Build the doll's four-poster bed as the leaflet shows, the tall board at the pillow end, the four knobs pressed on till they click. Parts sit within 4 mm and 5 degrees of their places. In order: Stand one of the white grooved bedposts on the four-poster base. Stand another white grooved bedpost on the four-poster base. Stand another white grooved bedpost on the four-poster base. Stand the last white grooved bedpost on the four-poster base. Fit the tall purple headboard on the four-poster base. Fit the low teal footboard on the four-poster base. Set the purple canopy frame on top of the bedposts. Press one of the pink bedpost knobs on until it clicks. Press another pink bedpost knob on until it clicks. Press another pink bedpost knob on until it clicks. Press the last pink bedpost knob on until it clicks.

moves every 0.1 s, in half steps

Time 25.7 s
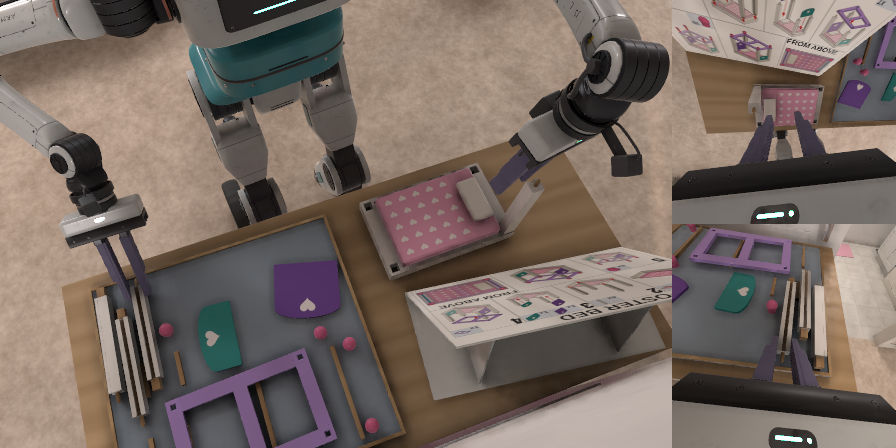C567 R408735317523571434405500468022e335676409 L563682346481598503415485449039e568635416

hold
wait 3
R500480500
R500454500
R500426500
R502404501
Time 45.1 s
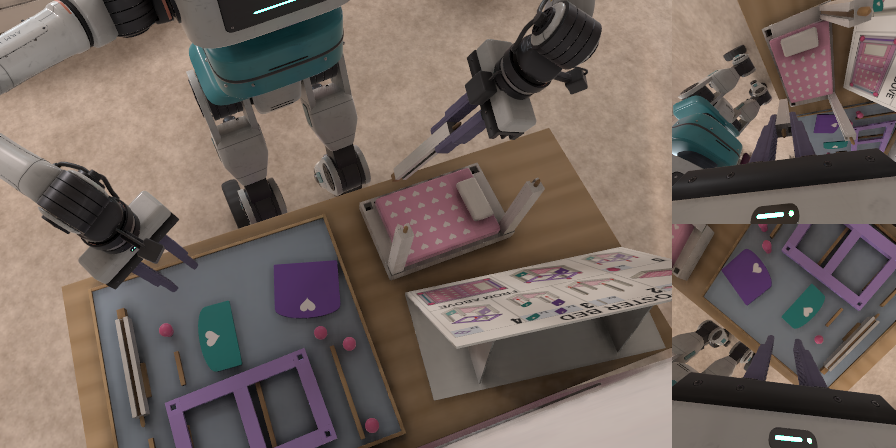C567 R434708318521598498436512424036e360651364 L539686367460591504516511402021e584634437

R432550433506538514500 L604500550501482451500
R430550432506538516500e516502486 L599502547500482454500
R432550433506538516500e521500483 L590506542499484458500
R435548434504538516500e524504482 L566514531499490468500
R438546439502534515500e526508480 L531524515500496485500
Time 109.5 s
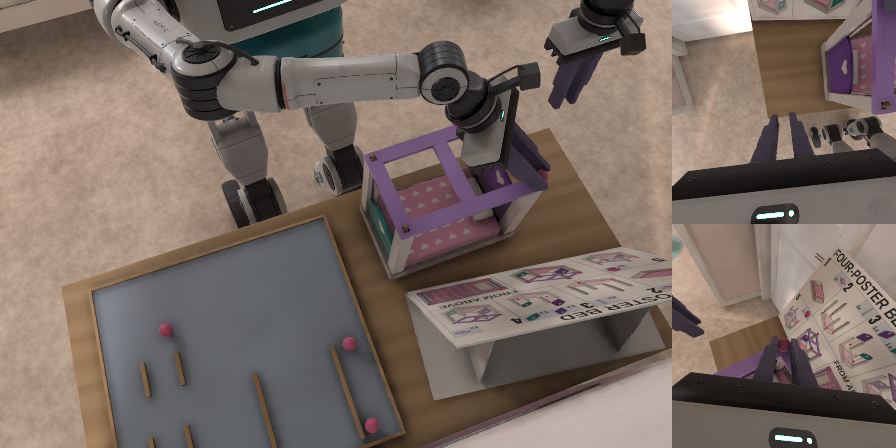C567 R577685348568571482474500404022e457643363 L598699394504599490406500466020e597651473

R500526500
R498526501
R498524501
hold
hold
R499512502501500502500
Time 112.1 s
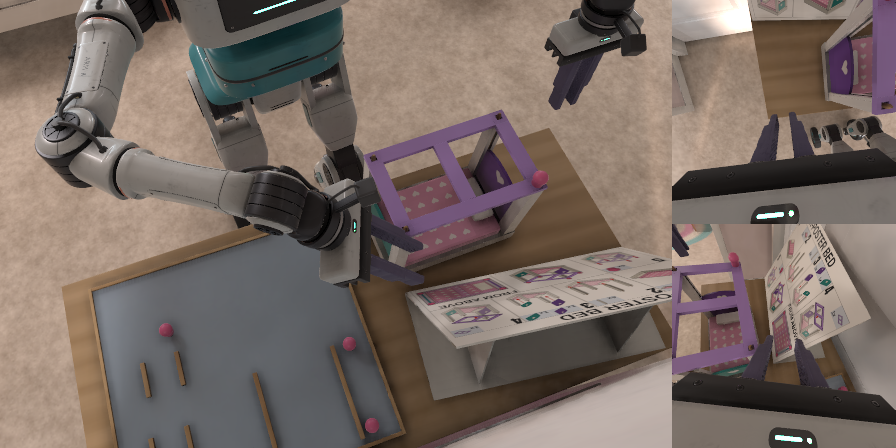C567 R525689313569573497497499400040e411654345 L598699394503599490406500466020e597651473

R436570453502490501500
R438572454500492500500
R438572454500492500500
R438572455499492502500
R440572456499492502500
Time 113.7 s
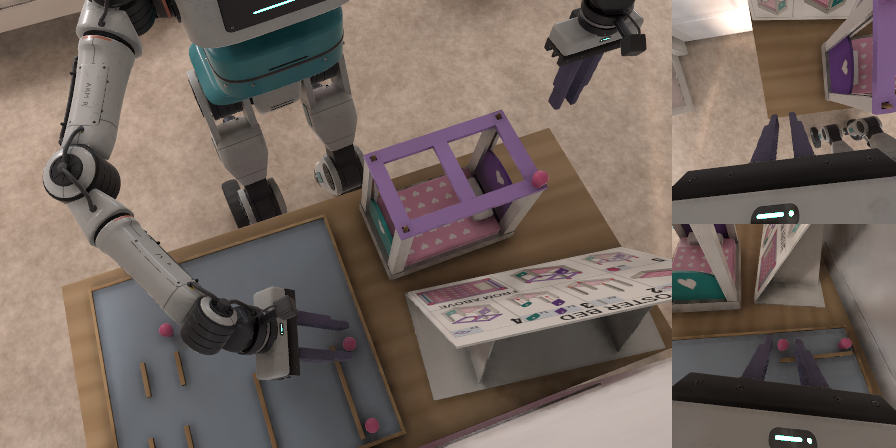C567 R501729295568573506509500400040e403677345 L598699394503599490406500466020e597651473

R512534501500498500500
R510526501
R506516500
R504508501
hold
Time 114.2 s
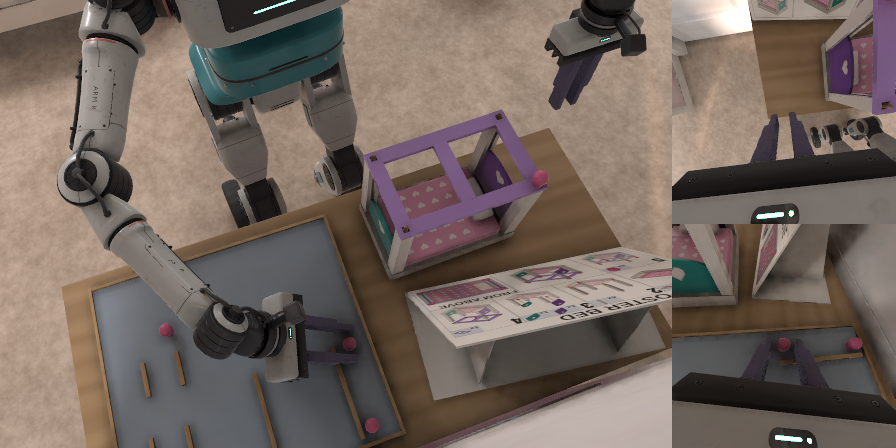C567 R503735295568573506510500400040e407680346 L598699394504599490406500466020e597651473

hold
R499500498500500500460
hold
hold
hold
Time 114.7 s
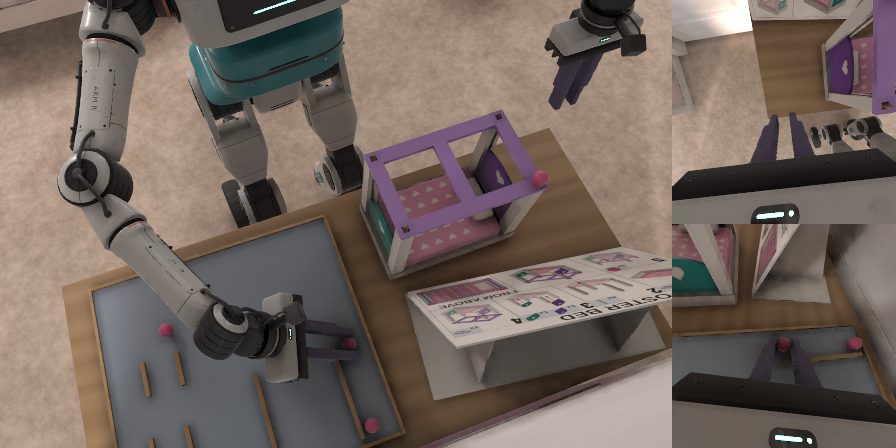C567 R503735295568573506510500400022e407680346 L598699394503599490406500466020e597651473

hold
hold
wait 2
R500480500
R500458500
R500432500
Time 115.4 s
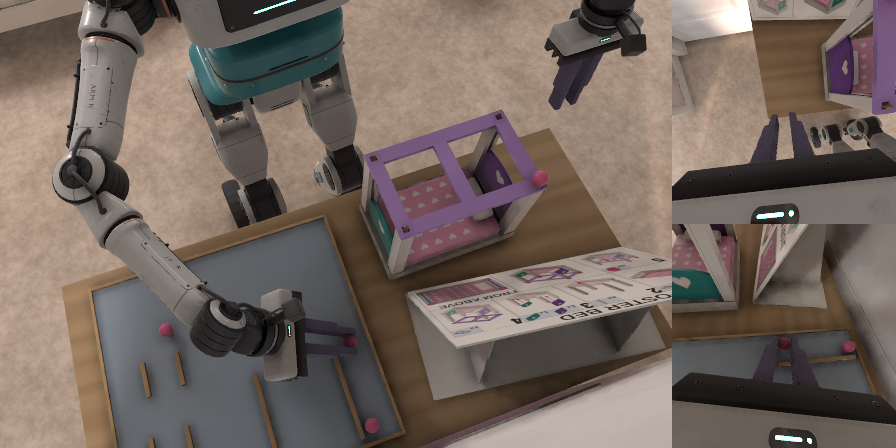C567 R503729295568573506510500400022e406678345 L598699394503599490406500466020e597651473

R500412500
R501400502e495446496
R505396505
R512398516
R521404529500498500500
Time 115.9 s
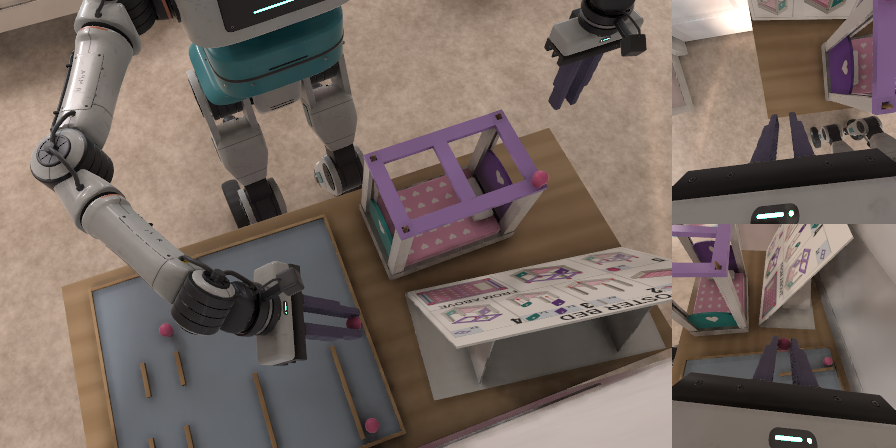C567 R505701297568573506510500400022e405664344 L598699394503599490406500466020e597651473

R533414545500496500500
R544424558
R551438569500496500500
R554450573500496500500
R559460577502494501500
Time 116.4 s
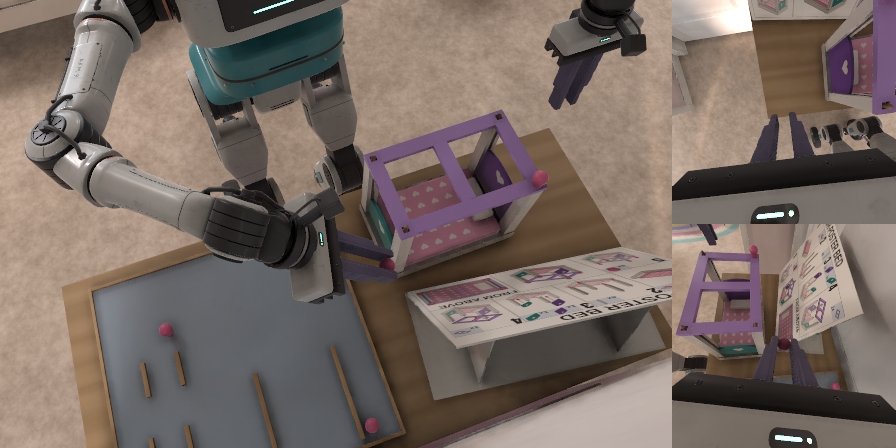C567 R516684313567573508512499401022e409654345 L598699394503599490406500466020e597651473

R560468581
R562474582501496498500
R562478582501494498500e531474507
R563480584501494498500e537472508
R563482584500496500500e543478510
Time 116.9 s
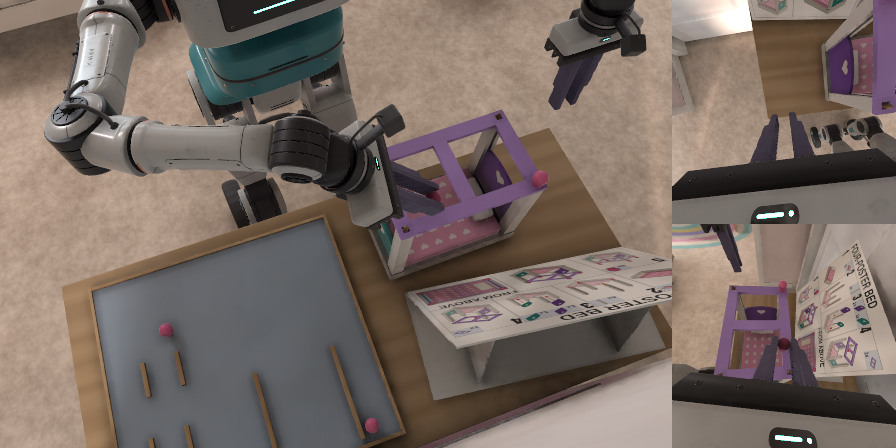C567 R535676338567573512518500402022e418647346 L598699394504599490406500466020e597651473

R562482584500496500500
R562478584500494500500
R562480584501494498500
R564480582501496498500
R563480584500496500500
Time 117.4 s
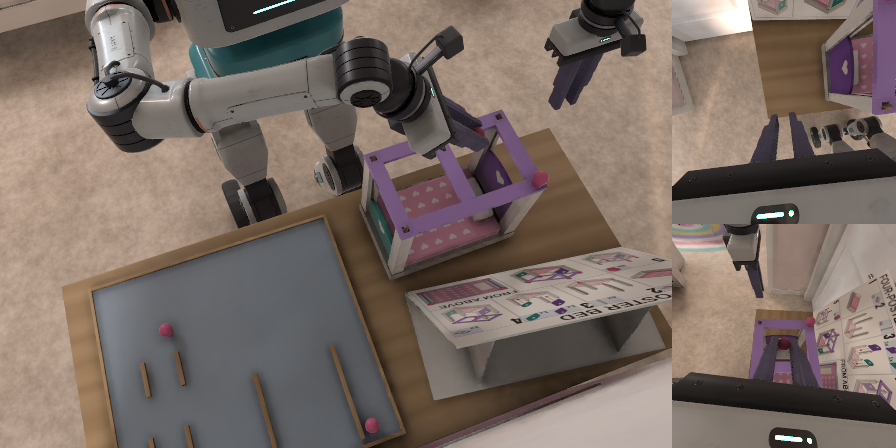C567 R553671362566573515522500402022e433641351 L598699394504599490406500466020e597651473

R562482584500496500500
R559490579501496498500
R553502569501496498500
R535526545
R517544521
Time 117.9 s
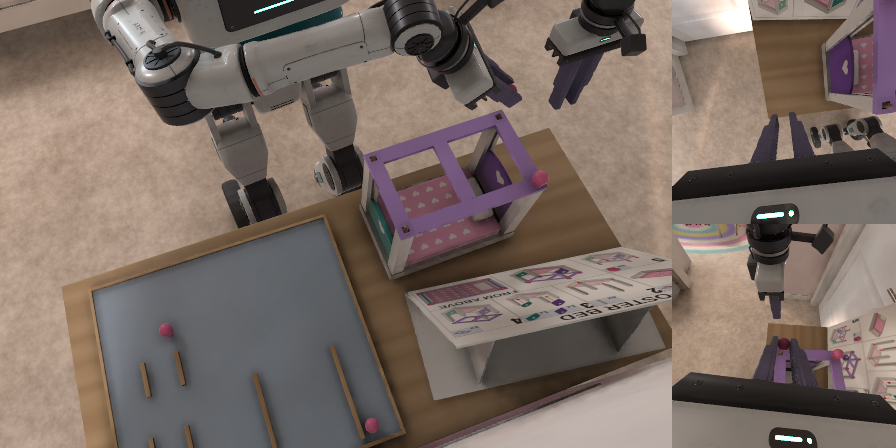C567 R566673379566573517525500403022e448639359 L598699394504599490406500466020e597651473

R504546507501498498500
R500536500
R498518499
R498506499
hold
hold
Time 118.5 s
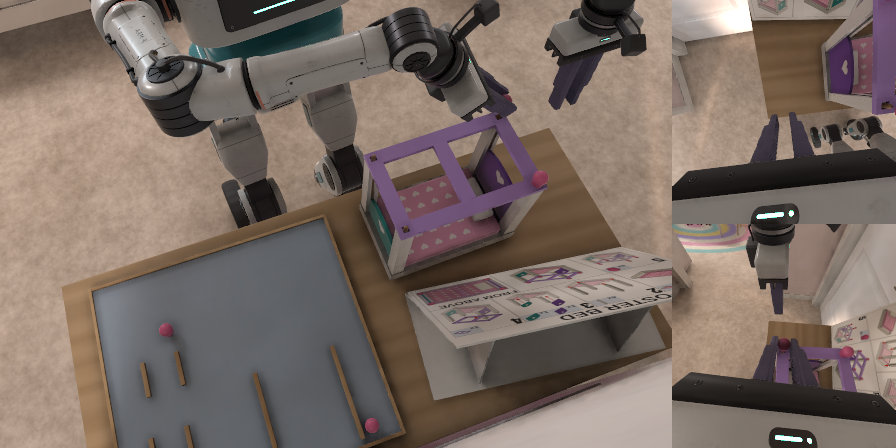C567 R566679380566573518526500403022e448642357 L598699394503599490406500466020e597651473

hold
R500504500
R501508498
R501512498
R498512499
R498510499
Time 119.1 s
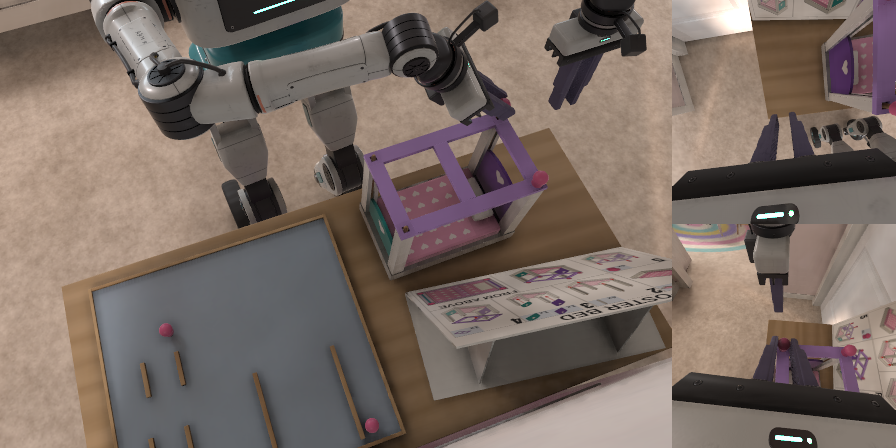C567 R566682380566573518526500403022e447643357 L598699394503599490406500466020e597651473

R501510498
R500512500
R500512500
R500510500
R500510500
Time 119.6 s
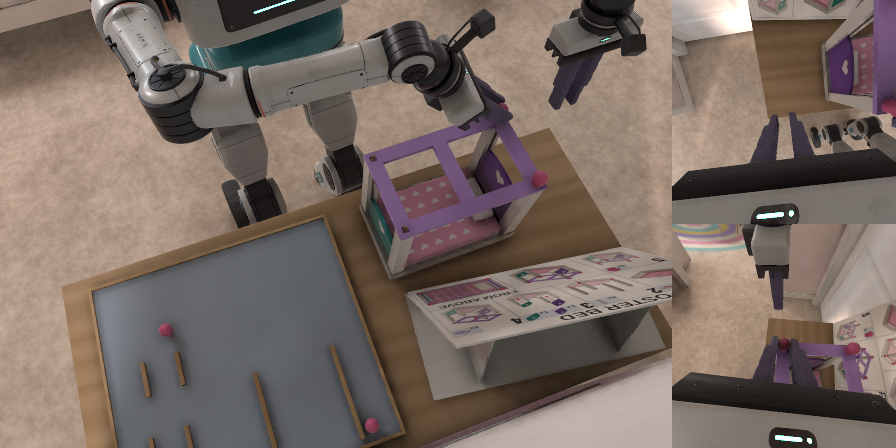C567 R566685379566573518526500403022e447645356 L598699394503599490406500466020e597651473

R500512500
R500514500
R500518500
R498522499
R498526499
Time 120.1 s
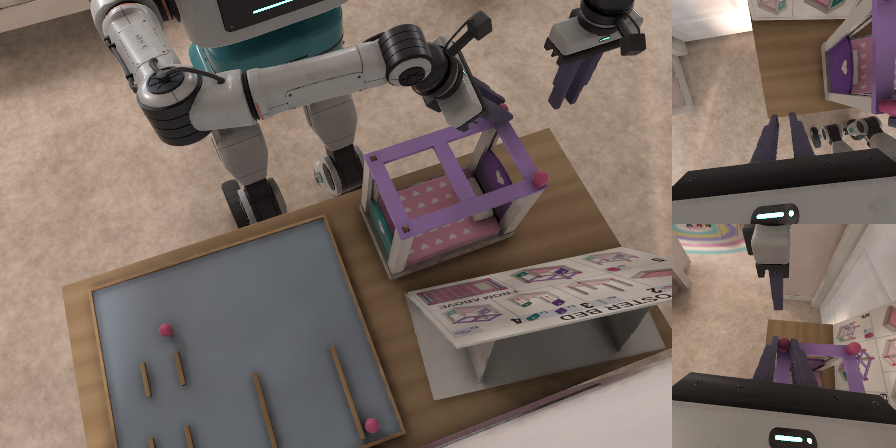C567 R566685380568571518526500403022e447646356 L598699394504599490406500466020e597651473

hold
R498524499
hold
hold
R500510500499500504500
R500502500499500502515
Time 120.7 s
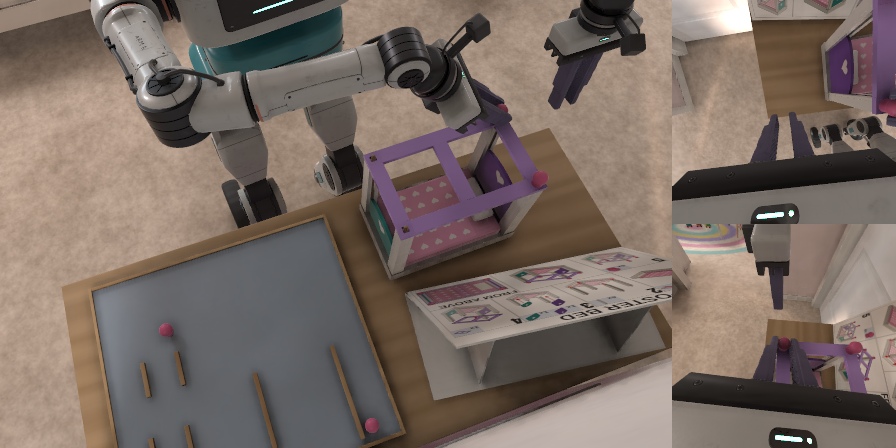C567 R566686379568571518526499403022e446646356 L598699394504599490406500466020e597651473

R500500500500500500500
hold
hold
hold
hold
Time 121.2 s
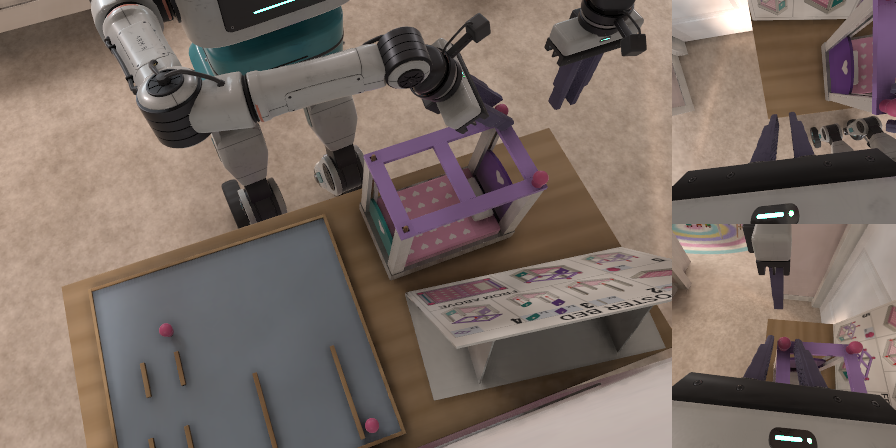C567 R566686379568571518526499403037e446646355 L598699394503599490406500466020e597651473

R498496499
R487484496
R475468493500500500503
R471444494
R475424493
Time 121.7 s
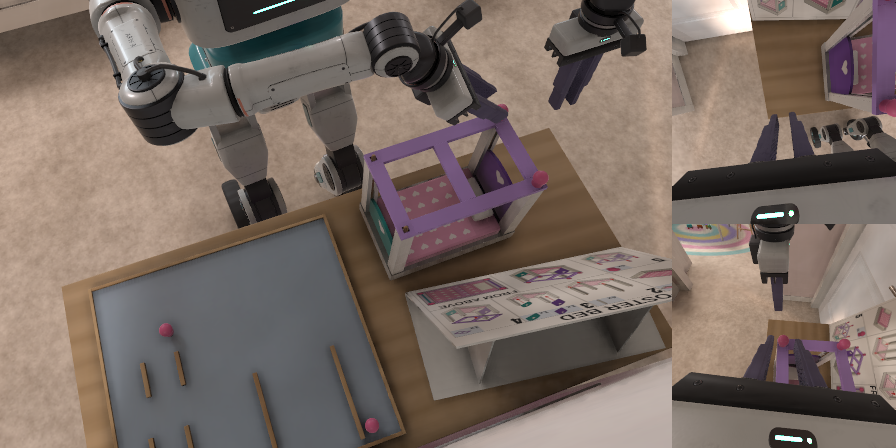C567 R561676378568571517526499403037e442643354 L598699394503599490406500466020e597651473

R479410494501500502500
R474410489501504504500
R446444470502510507500e461462499
R416488453505514512500e434478483
R405520446506514514500
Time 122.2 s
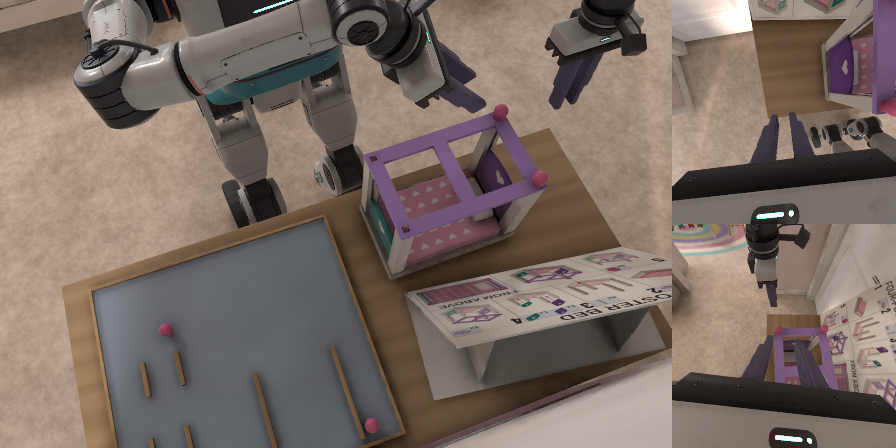C567 R546662370564575514517503402040e433633354 L598699394503599490406500466020e597651473

R406538449506516514500
R408550451504516514500
R408550451504516514500
R408550449504516514500
R408552449504516514500
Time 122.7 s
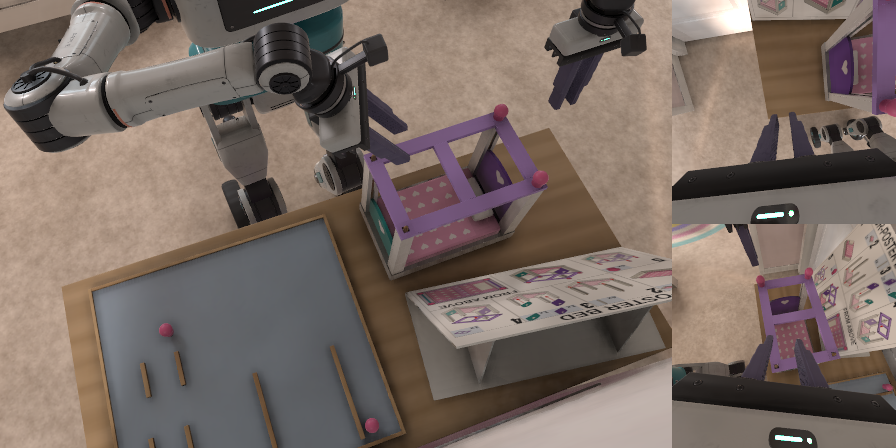C567 R520675356557582508501509400040e411637349 L598699394503599490406500466020e597651473

R408550451504516514500
R408550451503516513500e432514504
R408548451503516513500e433512508
R408548451503516513500
R408550449503518513500
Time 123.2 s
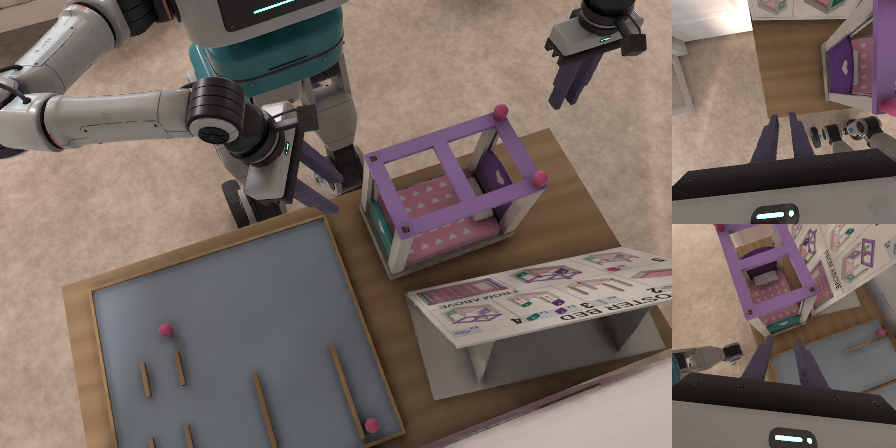C567 R494689342548588502484511402040e391643350 L598699394503599490406500466020e597651473

R408550449503518513500
R408548451503518513500
R408548451501518511500
R408548449501518511500e448516523
R408548451501518513500
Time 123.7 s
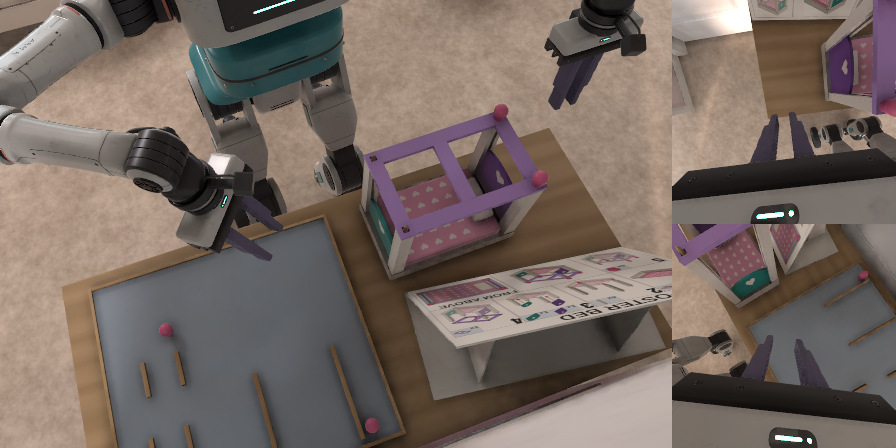C567 R469702328538592496466510407040e374649355 L598699394503599490406500466020e597651473

R408546449499518512500
R408548451499518510500
R408548451499518510500
R408548449499520510500
R408548449499520510500
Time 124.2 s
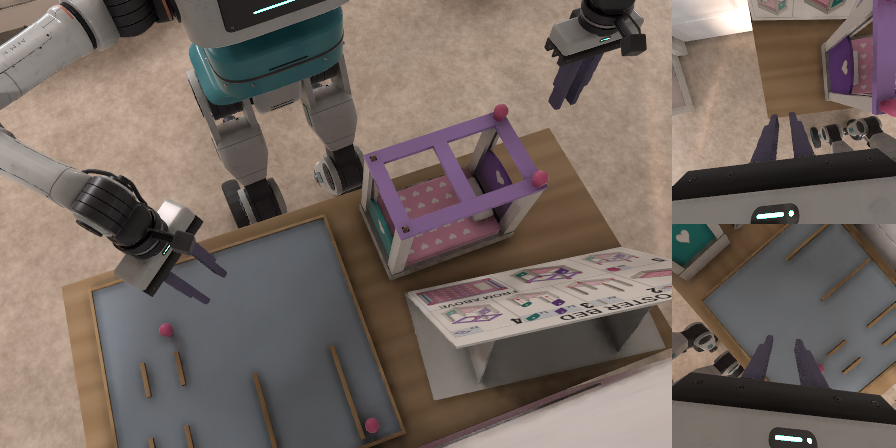C567 R443716314528595490449506414040e362656361 L598699394503599490406500466020e597651473

R408546449499518510500e473510522
R413546455497518510500
R423540457498516508500
R440530469498512506500
R462518479496508505500
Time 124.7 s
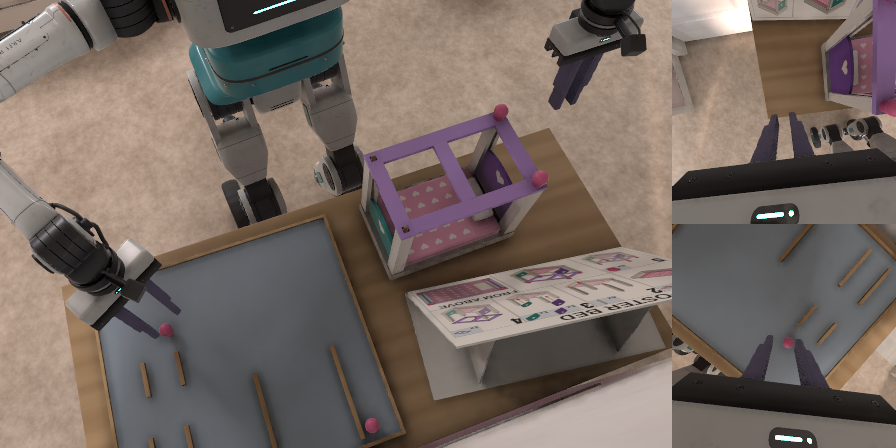C567 R424726303521597485438501422040e357659366 L598699394503599490406500466020e597651473

R482510491
R495502496499502502500
hold
hold
R502514499
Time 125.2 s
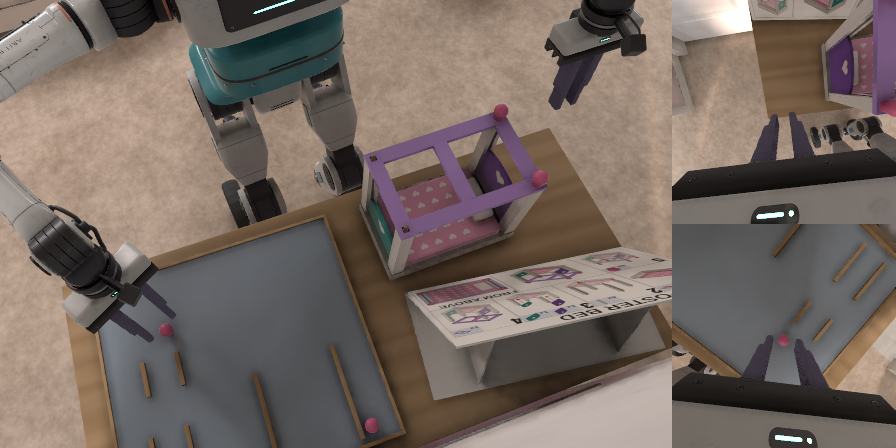C567 R422727302519597484436500423040e356659366 L598699394503599490406500466020e597651473

R502528499
R501534496
R503534497
R502526499
R502518499
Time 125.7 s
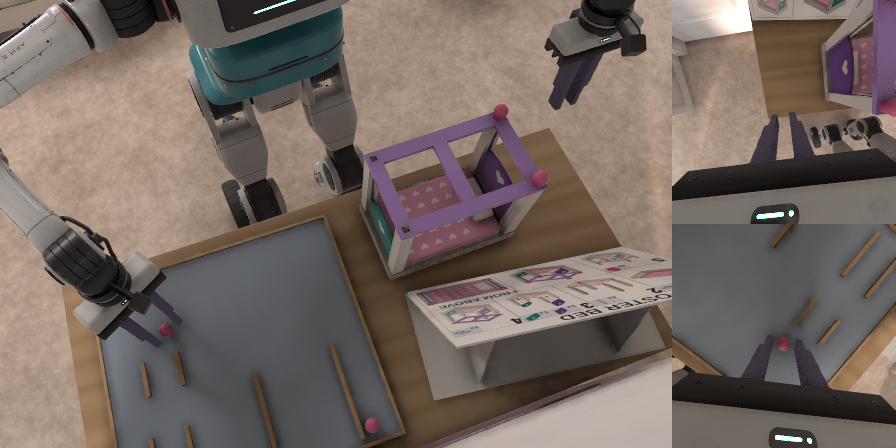C567 R422735301519597484436500423040e357661365 L598699394503599490406500466020e597651473

hold
hold
hold
R500500500501500498460
hold
R500500500500500500500
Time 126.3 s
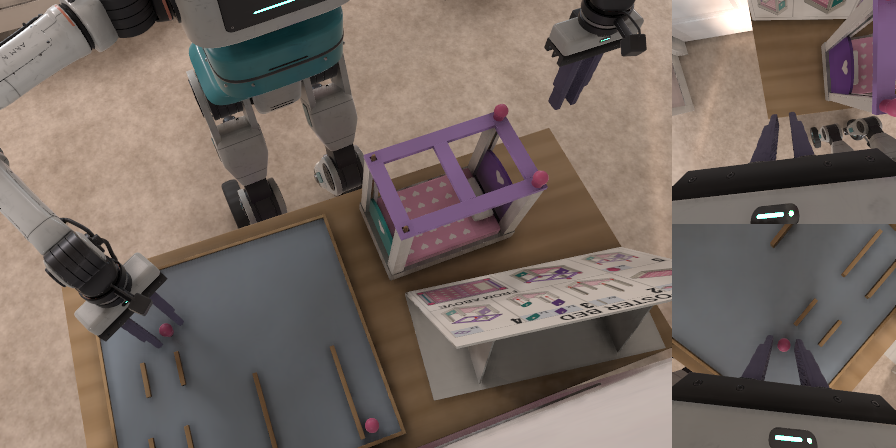C567 R422736301519597484436500423040e357662365 L598699394503599490406500466020e597651473

hold
hold
hold
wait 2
R500480500
R502458501
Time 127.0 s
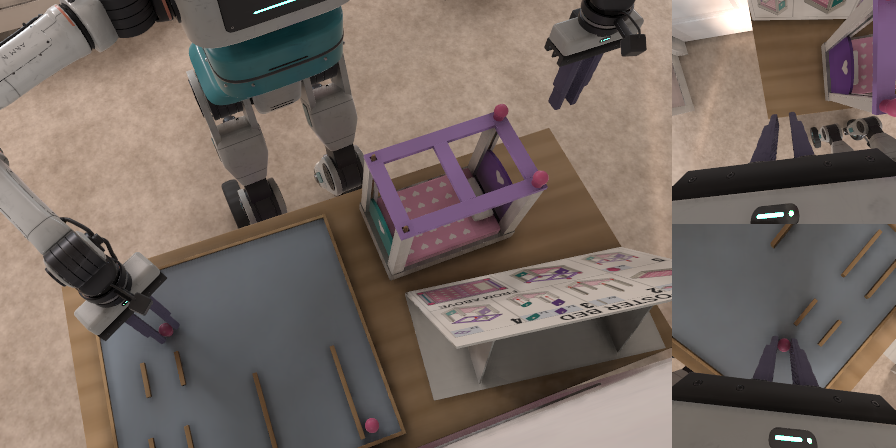C567 R422734301519597484436500423022e357661365 L598699394503599490406500466020e597651473

R517442505
R537436510e516474488
R566438517500496500500
R585446522500494500500
R595452525502494501500
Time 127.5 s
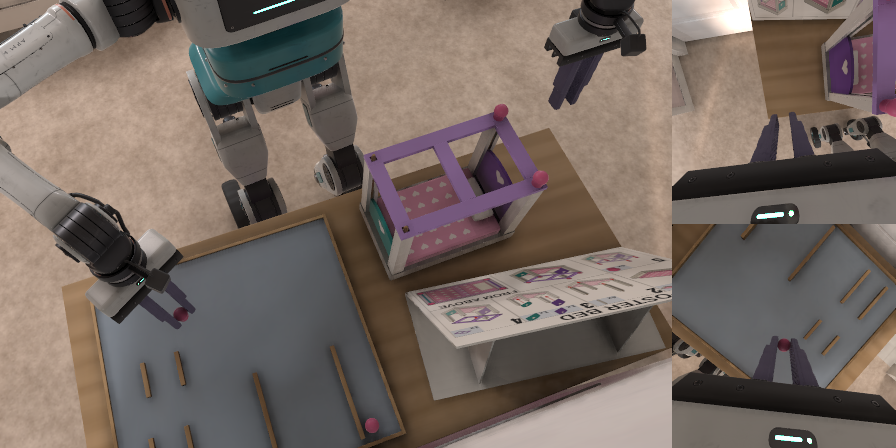C567 R436718305519597484438500422022e363655361 L598699394504599490406500466020e597651473

R599454526
R599454526500496500500
R599454526500494500500
R599452526501494498500e572464473
R599452526e575462477
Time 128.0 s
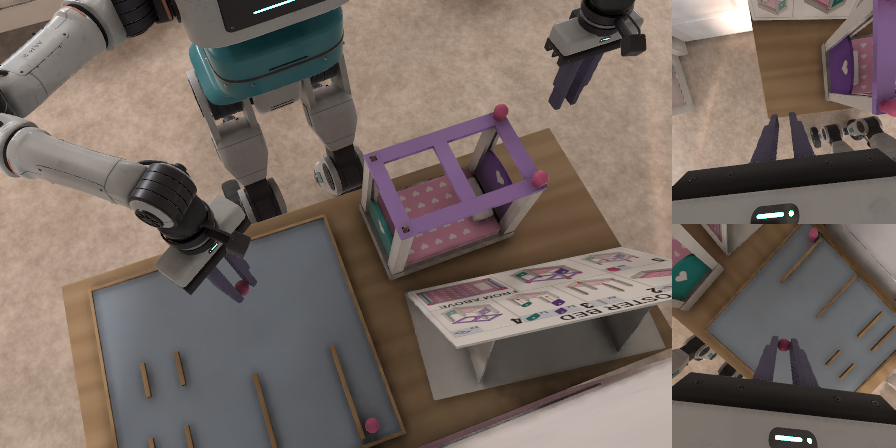C567 R463705312520597486442500419022e381647352 L598699394504599490406500466020e597651473

R599454526498496499500e578466482
R599454526498494499500
R599452524501494498500
R597452523501496498500
R597454525500496500500
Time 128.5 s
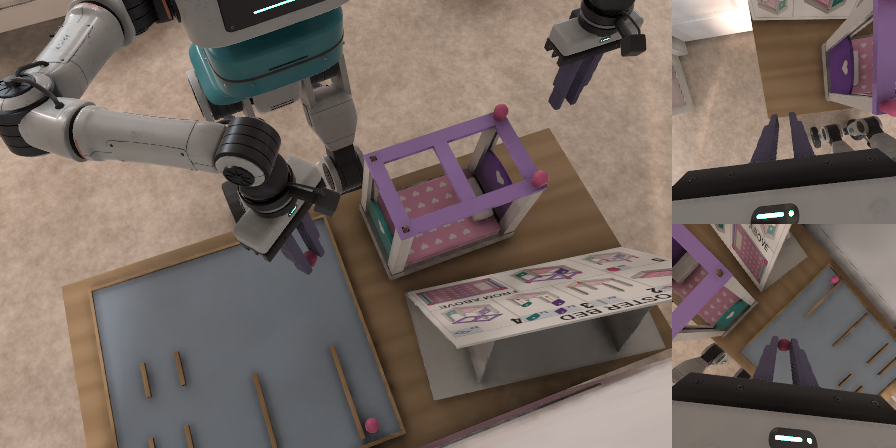C567 R490692319520597487445501416022e405639349 L598699394504599490406500466020e597651473

R599454526498494499500
R599452526
R597454525499496498500
R593458524499494498500
R584468519
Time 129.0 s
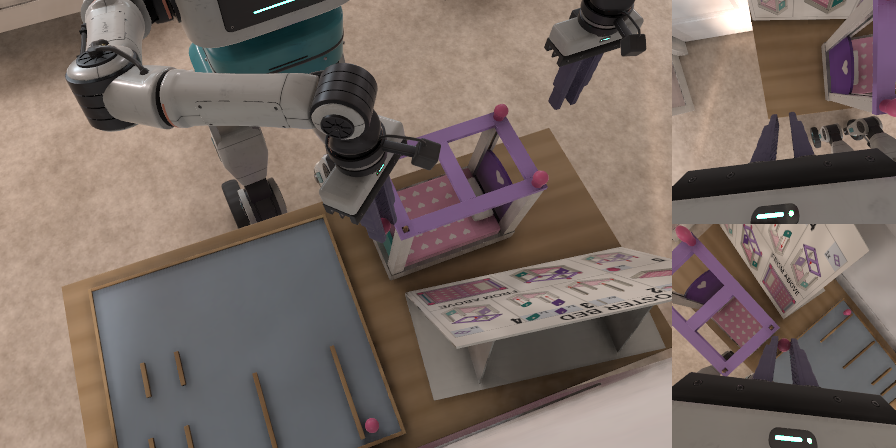C567 R517679327521597488449500414022e433633355 L598699394504599490406500466020e597651473

R553494513498498499500
R522520504
R504520499
hold
hold
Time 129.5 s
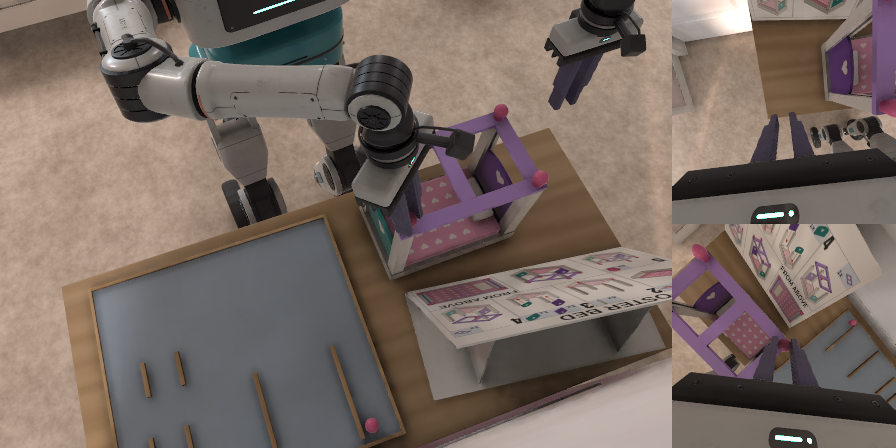C567 R524681328522597487450500413022e440633357 L598699394504599490406500466020e597651473

hold
R498502499
R500506500
R500510500
R499512502
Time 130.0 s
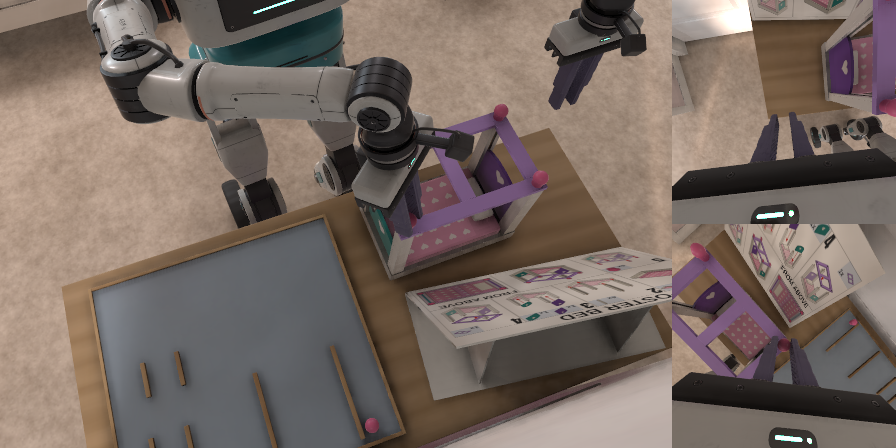C567 R524681329522597487450500413022e439634356 L598699394503599490406500466020e597651473

R499512502
R499510502
R500510500
R500510500
R500512500
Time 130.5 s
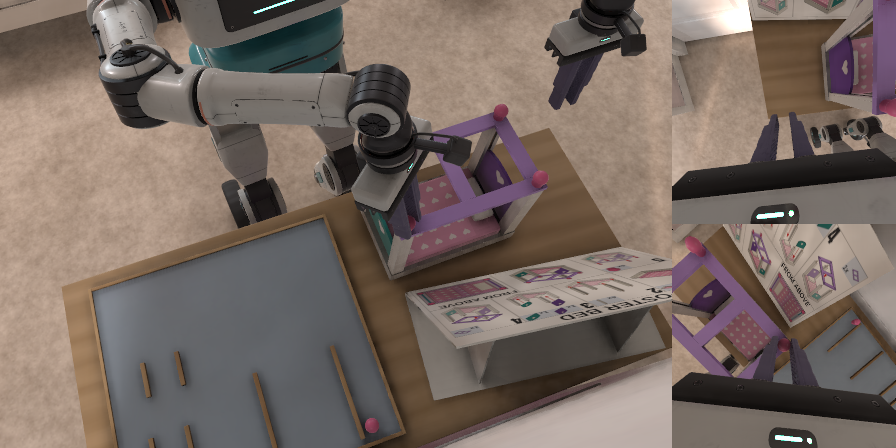C567 R524685329522597487450500413022e439635356 L598699394503599490406500466020e597651473

R500512500
R500510500
R500512500502500501500
R500518500
R500522500
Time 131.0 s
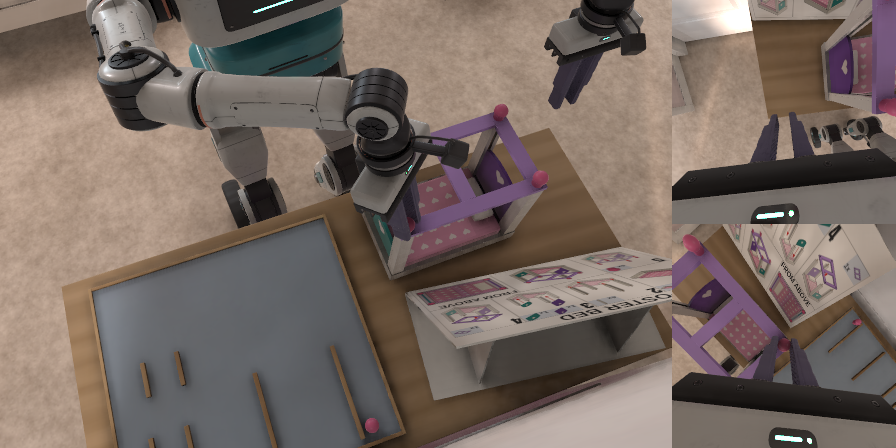C567 R524686329522597487450500414022e438636355 L598699394504599490406500466020e597651473

R500526500
R500528500
hold
hold
hold
R500512500501500502500
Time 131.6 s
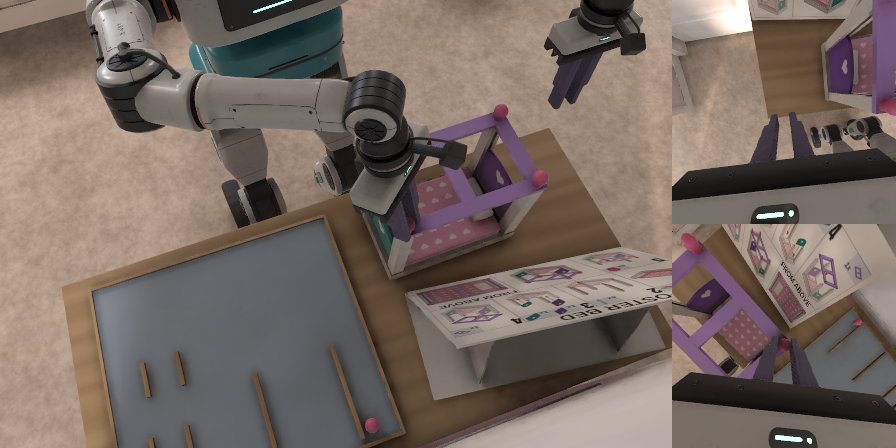C567 R524687329523596487450500414022e438636355 L598699394504599490406500466020e597651473

R500502500500500500515
R500500500
hold
hold
hold
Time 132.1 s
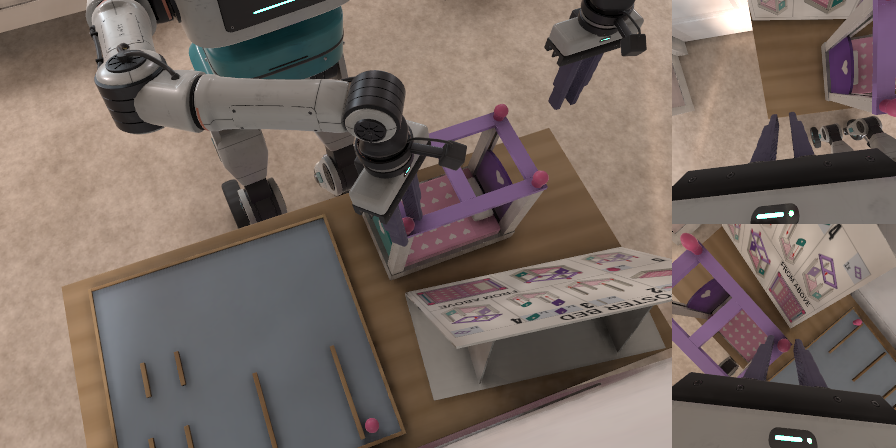C567 R524687329523596487450500414037e437636355 L598699394503599490406500466020e597651473

hold
R500496500
R499482502
R498464499
R493444490498502499500
R488438476495506496500
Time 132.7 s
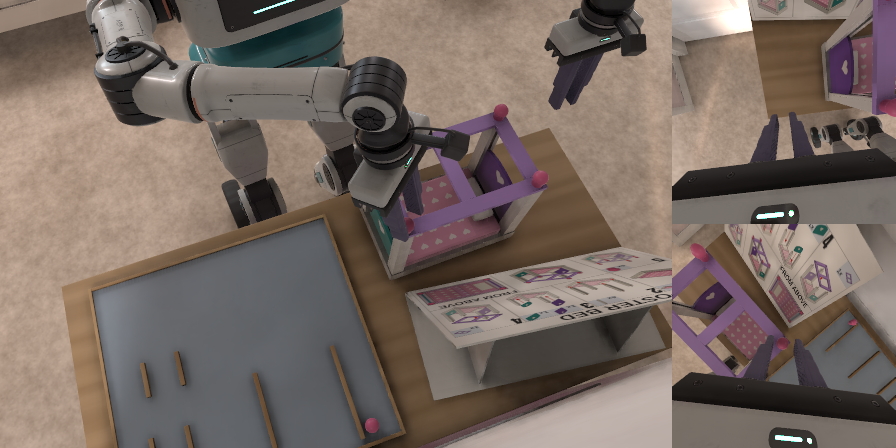C567 R524679328523596486449500414037e438633356 L598699394503599490406500466020e597651473

R485480450491512493500
R482532424488514490500e468512481
R482562416488514490500
R484566418487516488500
R485566421487516488500
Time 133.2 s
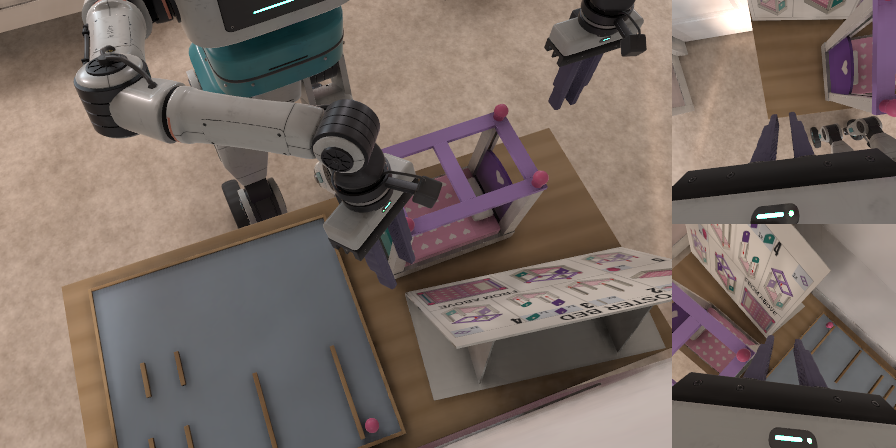C567 R519686309528592473438496421037e430637352 L598699394503599490406500466020e597651473

R483566420487514488500
R485566421489514489500
R484566423489514487500
R484566423487514486500
R483566420487514486500
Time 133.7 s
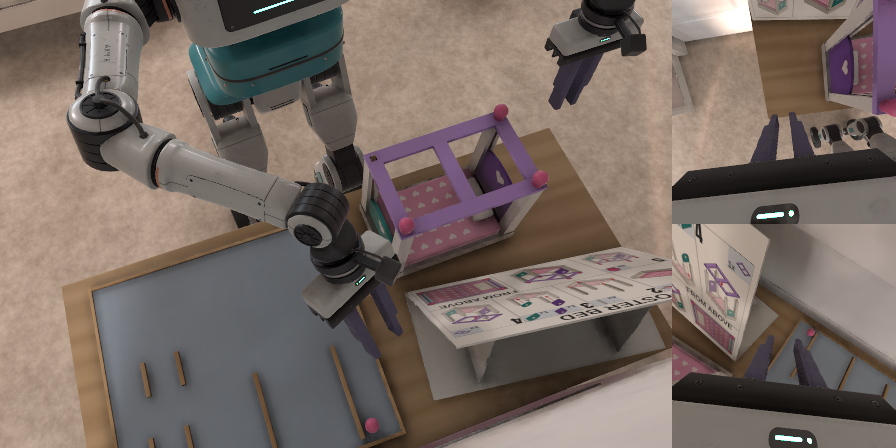C567 R515705287534585459428496431037e424648347 L598699394503599490406500466020e597651473

R483564420487514486500
R484564423487514486500
R485560427489512487500
R487552436491510489500
R490538454492508492500
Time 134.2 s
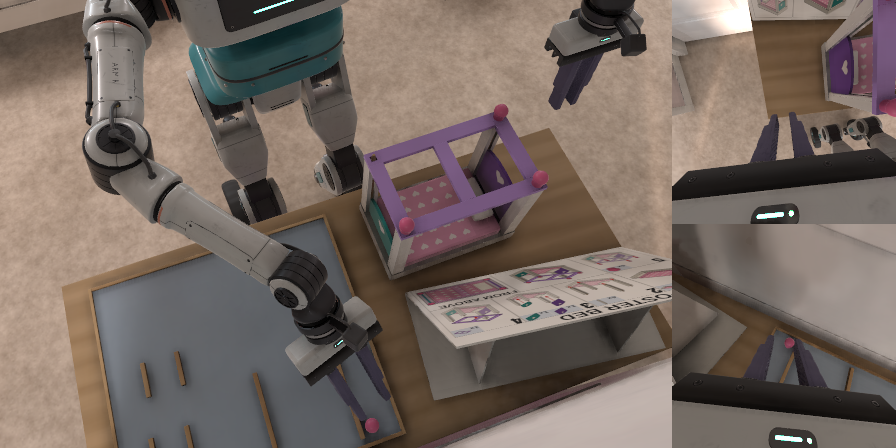C567 R511722267538576447420499440037e424661345 L598699394504599490406500466020e597651473

R494524469493504494500
R498510485497502497500
hold
hold
hold
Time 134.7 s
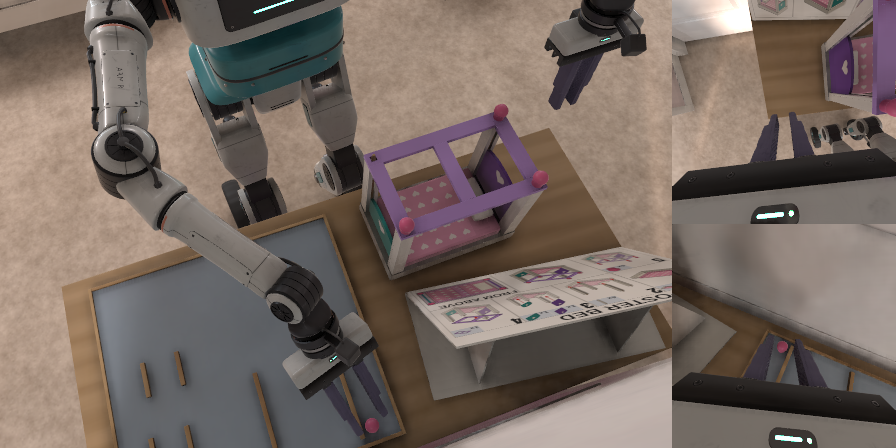C567 R510725263539573445419500442037e425664345 L598699394503599490406500466020e597651473

R505512495
R508526492
R509534490
R507534490
R506526493
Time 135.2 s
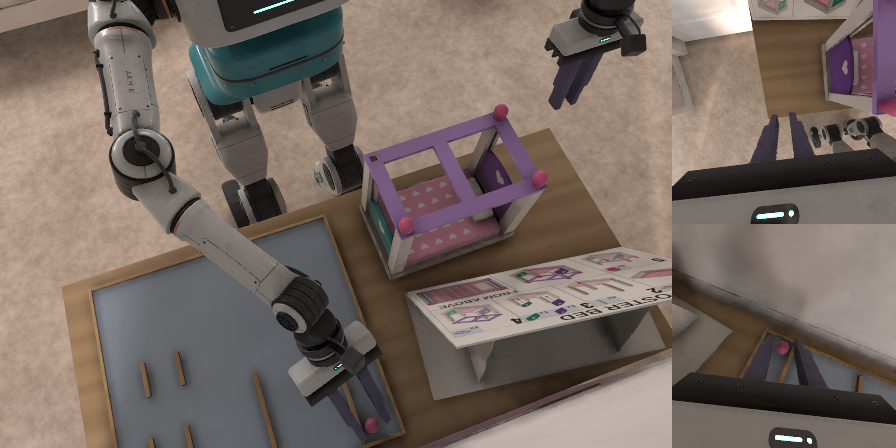C567 R512731261539574445419500442037e430669347 L598699394504599490406500466020e597651473

R504516495
R503506497
hold
hold
R500502500501500498463
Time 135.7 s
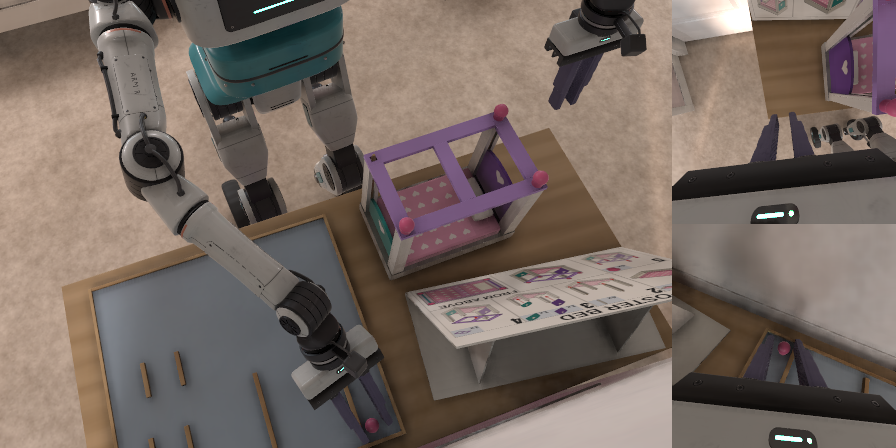C567 R512734260539573445419500442037e431670347 L598699394503599490406500466020e597651473

hold
hold
R500498500
hold
hold
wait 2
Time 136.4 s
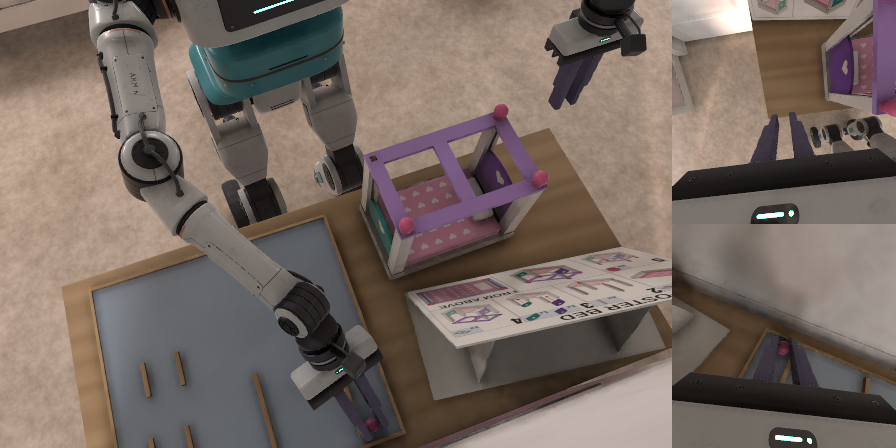C567 R512734260540573445419501442022e431670347 L598699394503599490406500466020e597651473

R500480500
R499456502
R500430508
R501412519
R501410540502498501500
